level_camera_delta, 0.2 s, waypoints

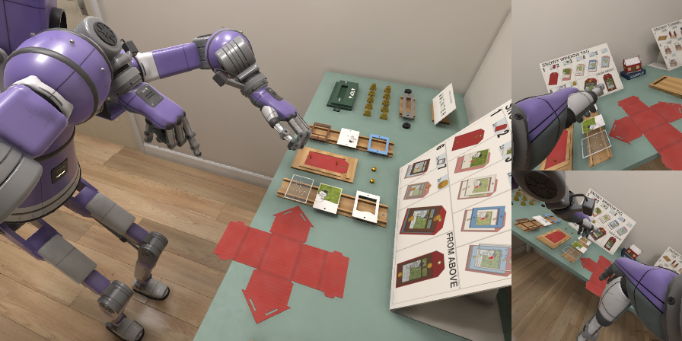R -173 389 492, -1 100 4, 93 3 -36, 72, tips 15 -12 123, 15 105 124, 6 43 75, -10 40 66. L 50 433 529, 1 94 -35, -93 14 35, 0, tips 64 -95 80, 23 -80 105, 4 -84 111, -13 -79 106. Base. Camera 581, 0 69 73, 100 0 0

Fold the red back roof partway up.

R533517469507498497499t500500500i501500500m500500500r500500500 L515507487503500499500t500500499i500499501m500500500r500500500 B500500500
